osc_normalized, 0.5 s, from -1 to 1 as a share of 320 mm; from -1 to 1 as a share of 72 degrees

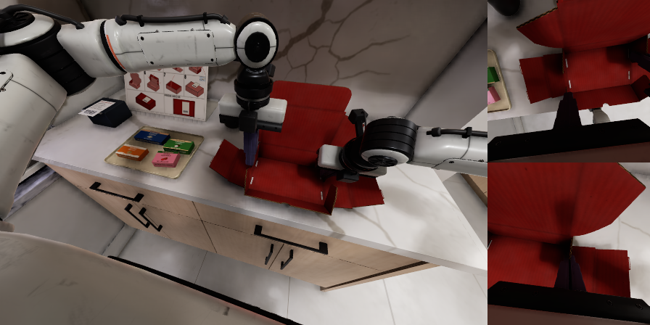R 516 -135 951, 47 2 -88, 4 -100 0, 2. L 438 87 1029, 0 0 -100, 1 -100 0, 0. Base. Head 16 48. Camera 145 21 1346, 65 19 -74, 28 -96 0

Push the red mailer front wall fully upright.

[-0.008, 0.000, -0.019, 0.005, -0.097, 0.001, 1.00, -0.061, 0.000, 0.000, 0.000, 0.000, 0.000, 0.99, 0.000, 0.000, 0.000, 0.000, 0.000]
